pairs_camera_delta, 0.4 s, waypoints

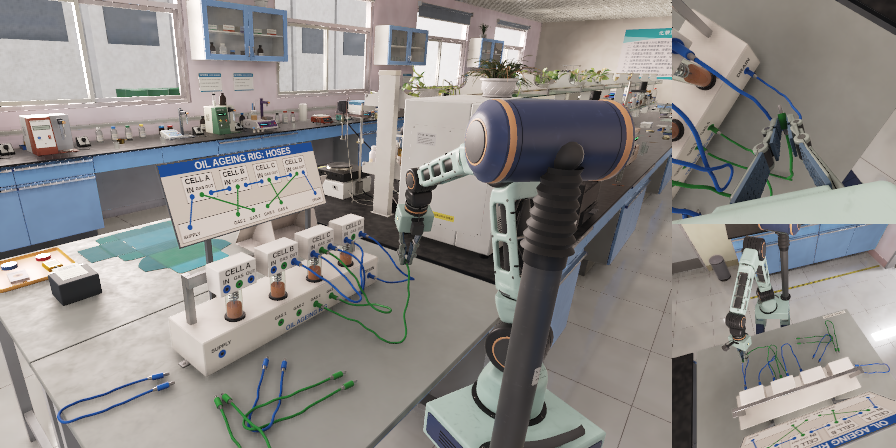R 214 103 1298, -5 79 61, 99 -2 11, 12. Base. Camera 727, 2 -94 -34

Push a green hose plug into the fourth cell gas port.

position x=-61 y=-43 z=+24 rotation rx=+1.0 ry=-29.0 rz=-10.5 grip=-12 | base forward=+0 left=+0 turn_left=+0.0
